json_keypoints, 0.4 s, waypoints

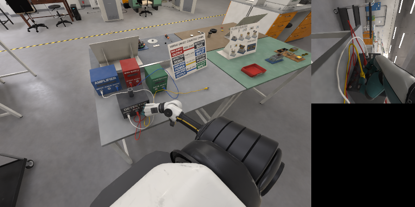R 426 -262 912, 75 -6 -66, 20 97 14, 3, tips 19 33 107, 18 57 108, 6 45 63, -10 43 56, -22 42 51. Base. Head -38 52. Camera 50 -51 1536, 48 -38 -79, -62 -79 0
{"arm": {"points": [336.9, -254.7, 991.5, 424.1, -272.6, 910.2, 428.6, -250.4, 913.4], "thumb": [19.0, 32.9, 107.1], "index": [18.4, 56.9, 108.2], "middle": [6.3, 44.8, 62.6], "ring": [-10.0, 43.3, 55.7], "little": [-22.1, 41.9, 50.9]}, "base": [0.0, 0.0, 0.000], "head": [-0.665, 0.907]}

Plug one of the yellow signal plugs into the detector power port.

{"arm": {"points": [345.3, -257.5, 991.9, 432.8, -274.1, 910.9, 436.8, -254.7, 913.7], "thumb": [19.0, 43.0, 101.4], "index": [20.9, 46.0, 101.4], "middle": [6.3, 44.5, 63.2], "ring": [-10.2, 43.6, 55.6], "little": [-21.4, 41.0, 51.5]}}
